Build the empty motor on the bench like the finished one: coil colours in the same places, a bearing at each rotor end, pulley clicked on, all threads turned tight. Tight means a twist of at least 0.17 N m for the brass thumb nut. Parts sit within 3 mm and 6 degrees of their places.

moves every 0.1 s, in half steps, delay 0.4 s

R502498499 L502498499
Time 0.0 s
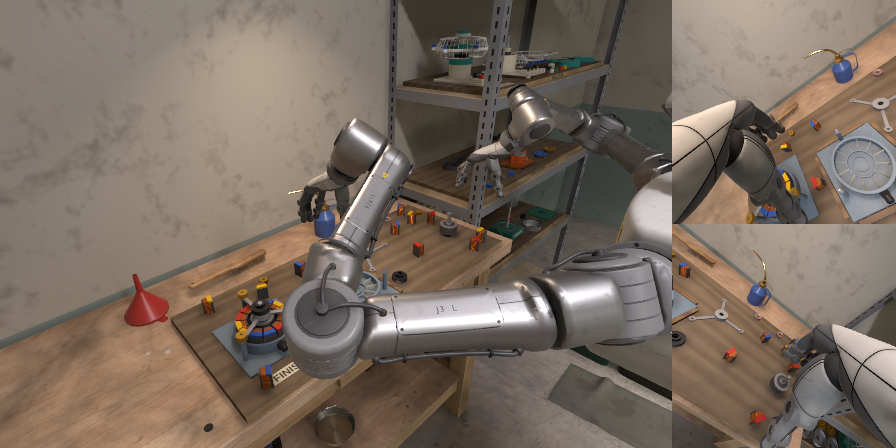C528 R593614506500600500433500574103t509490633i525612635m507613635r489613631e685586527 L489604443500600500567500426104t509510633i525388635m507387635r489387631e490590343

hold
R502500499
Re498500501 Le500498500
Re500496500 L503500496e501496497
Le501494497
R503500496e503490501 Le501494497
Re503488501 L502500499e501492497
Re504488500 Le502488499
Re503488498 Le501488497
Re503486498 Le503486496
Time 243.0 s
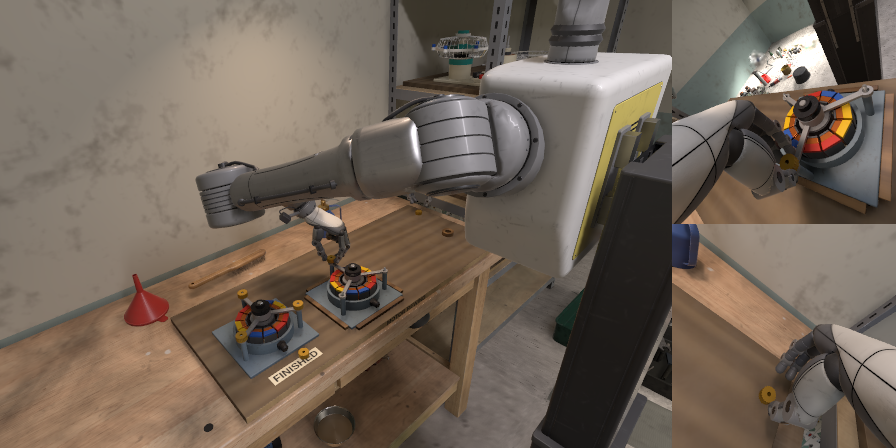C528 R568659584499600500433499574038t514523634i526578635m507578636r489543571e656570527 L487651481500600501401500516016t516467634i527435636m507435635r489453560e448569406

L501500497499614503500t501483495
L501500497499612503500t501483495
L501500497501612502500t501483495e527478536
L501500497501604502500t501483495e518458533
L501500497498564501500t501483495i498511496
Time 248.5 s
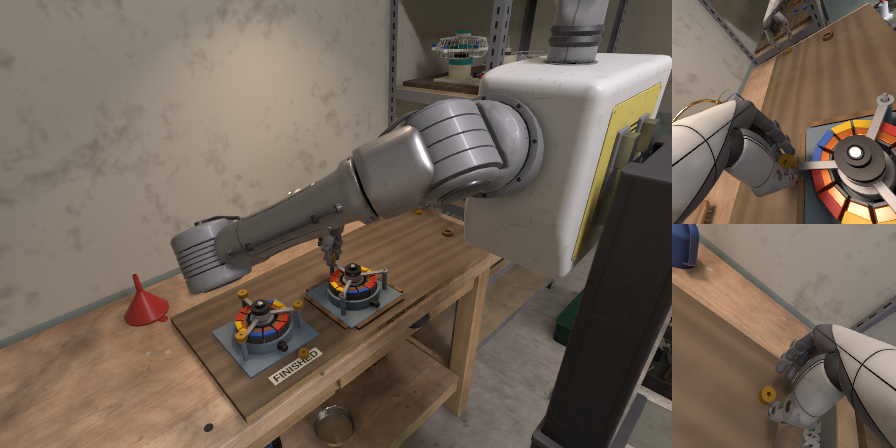C528 R568659584499600500433499574038t514523634i526578635m507578636r489543571e656570527 L487651481499600500456500410016t516466634i526434636m507434635r489456566e445582378

L501496497499590498500t501483494i498511496r500499498
L501496497499600498500t501483494
L502498499498606501500t501483494r500498499e550516591
L503496498498606501500t501483495
L503496496498606501500t501483495e561502597
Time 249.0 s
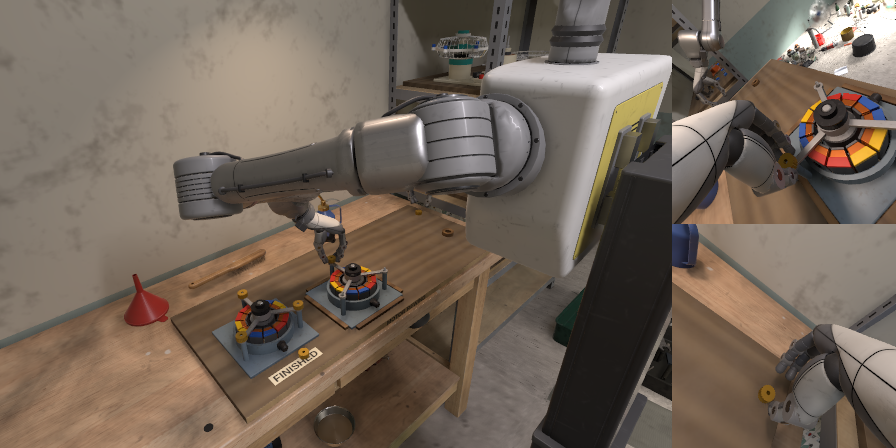C528 R569659584499600500433499574038t514523634i526578635m507578636r489543571e657570527 L487651481500600501407500463016t516466634i526433636m507433635r489455561e442561397

L501496497498606501500t501483495
L501496497499608503500t501482495e561494581
L503496496499608503500t501482495
L501496497499606503500t501482494e549488560
L501496497499606503500t501482494
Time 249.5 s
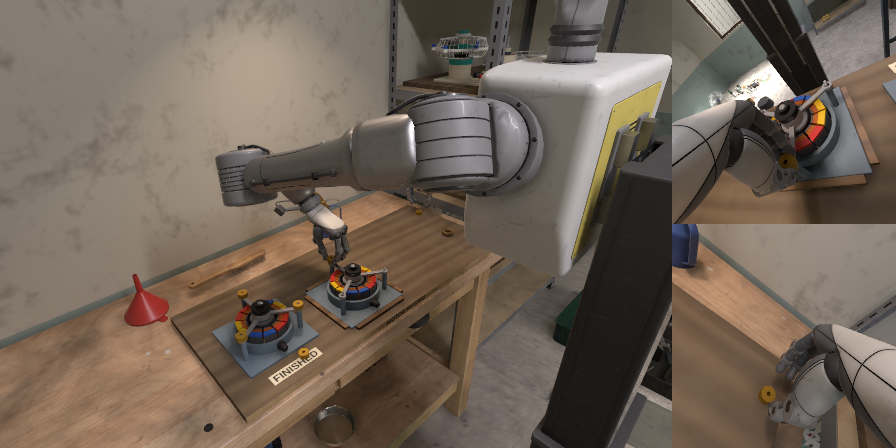C528 R568659584499600500433499574038t514523634i526578635m507578636r489543571e657569527 L487651481501600501416500555016t516466634i526434636m507433635r489453560e453565417

L501496497499606503500t501482494
L501496497499606503500t501482494e521482525
L500496496499576503500t501482494
Lt501482494
L500496496500506500500t501482494
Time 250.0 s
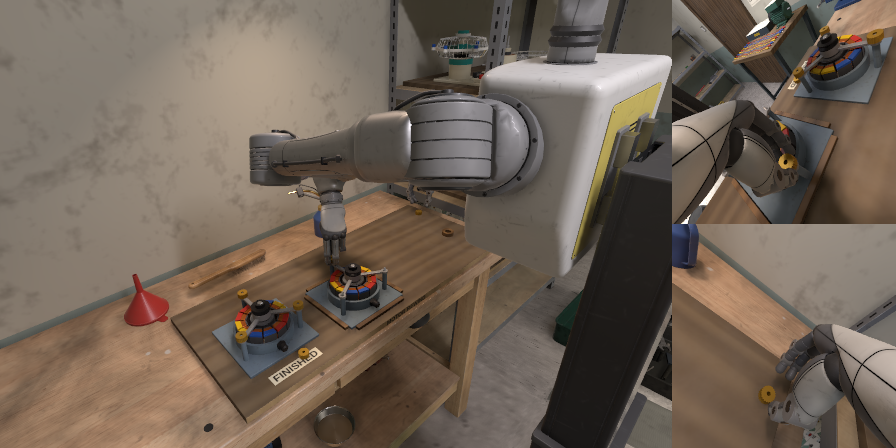C528 R568659584499600500433499574038t514523634i526578635m507578636r489543571e657570527 L487651481501600501499499600016t516466634i526434635m507434635r489453560e465562432

Lt501482494
Lt501483495i499509498m500507497
L500496496501492502500t500492498i499504499m500503499
L500496496500482500500t500501500i500499500m500499500
L500496496500454500500
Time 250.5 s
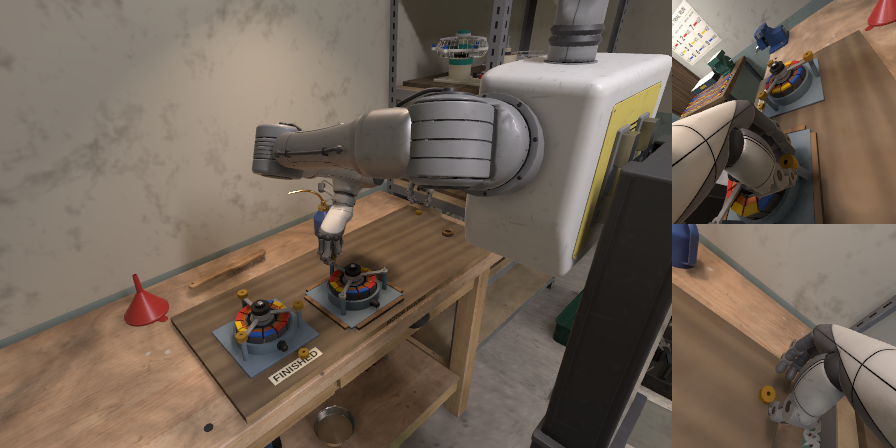C528 R568659584499600500433499574038t514523634i526578635m507578636r489543571e657569527 L487651481501600500541500591016t516467634i526434635m507434635r489453560e467559435

L501498497500420500500i500499500m500499500
L501498497500402500500t500500499i500499500m500499500e493516488
L500500496502396499500t500501500i500498500m500498500
L498498497502394499500t499504500i500495500m500495500r500501502
L500498496501394497500t499503500m500496500r500502505e462514452
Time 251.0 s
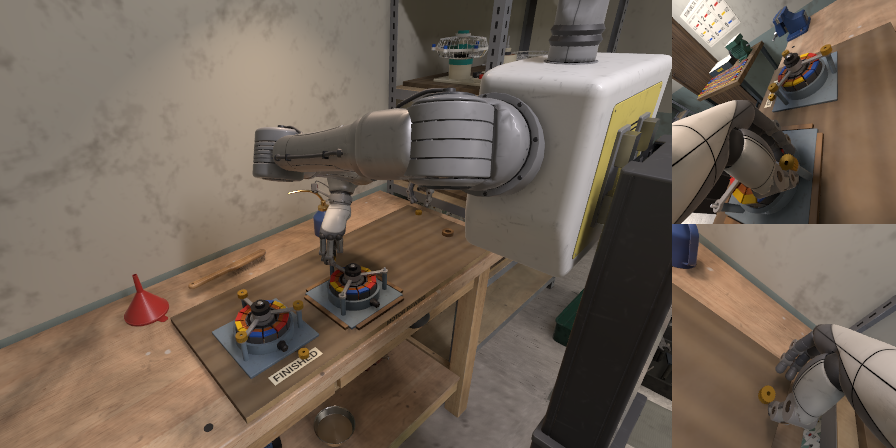C528 R568659584499600500433499574038t514523634i526578635m507578636r489543571e657569527 L487651481500600500517500599020t515469635i526433636m507432636r489453560e467561435

L500498496501396497500t500501500r500501506
L500498496501394497500r500501506e451506431
L500498496502394499500r500501505
L500498496502394499500r500502504
L500498496502394499500r500501503e453496412
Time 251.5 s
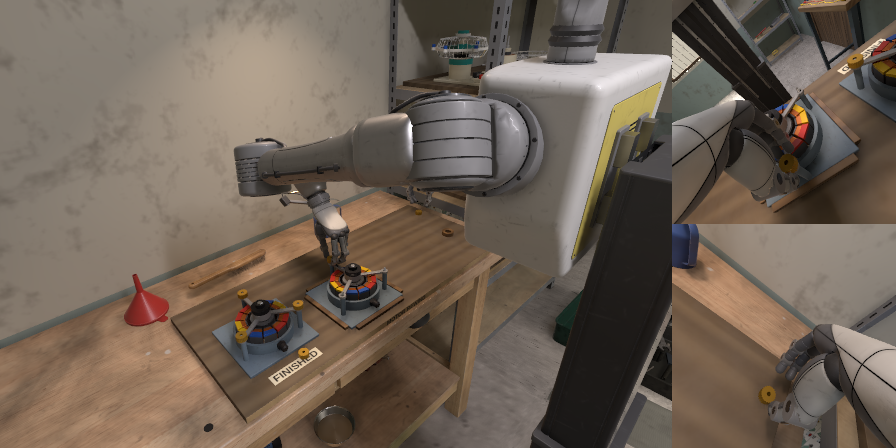C528 R568659584499600500433499574038t514523634i526578635m507578636r489543571e657569527 L487651481499600500429500570028t515472634i526428636m507427636r489455564e459564426

L499498498503396498500
L499498498503404498500e467476432
L500498496503414498500
L504498495502420499500e487522439
L506498494502422499500
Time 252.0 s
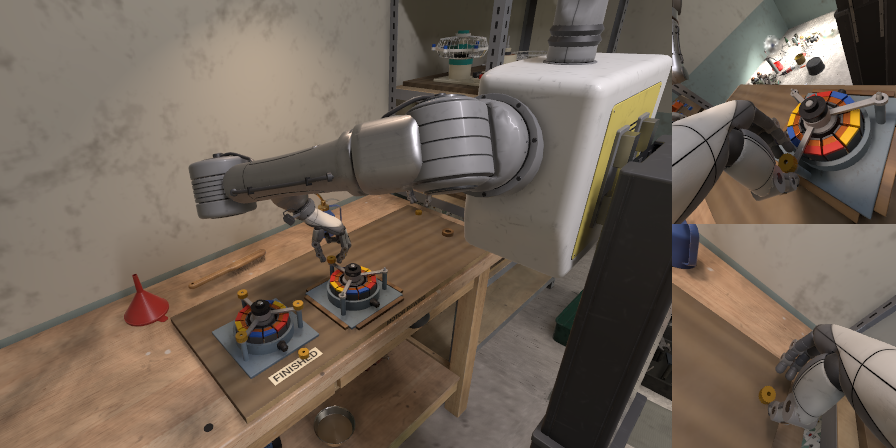C528 R568659584499600500433499574038t514523634i526578635m507578636r489543571e657569527 L487651481499600499402499481028t515471634i526428636m507427636r489456571e446564405

L506498494504420500500e519610419
L504498495505416502500
L503500496504406503500
L503498498503396501500
L502498499503394501500
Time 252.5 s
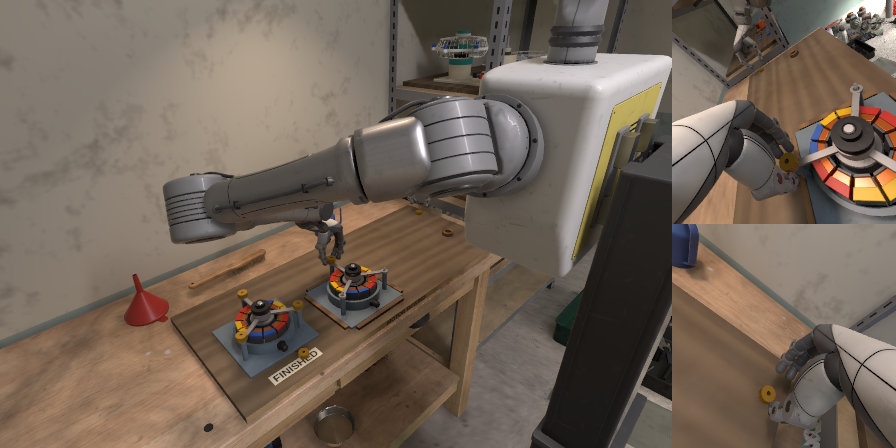C528 R568659584499600500433499574038t514523634i526578635m507578636r489543571e657570527 L487651481500600498444498417028t515471634i526428636m507427636r489456571e441566387

L502498499502394503500e585602521
L502498499500394504500
L503498498500414504500
L503498496500454504500
hold
